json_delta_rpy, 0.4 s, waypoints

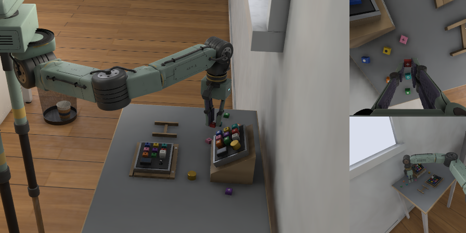R 791 -54 851, 1 0 -100, -87 49 -1, 17. Base. Camera 603 -1417 1694, 4 85 -52, 100 -3 2

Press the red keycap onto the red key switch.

{"arm": {"position": {"x": -117.5, "y": -93.8, "z": 20.4}, "rotation": {"roll": 0.0, "pitch": 0.8, "yaw": 17.5}, "grip": 0.08}, "base": {"forward": -0.1, "left": 0.0, "turn_left": 0.0}}
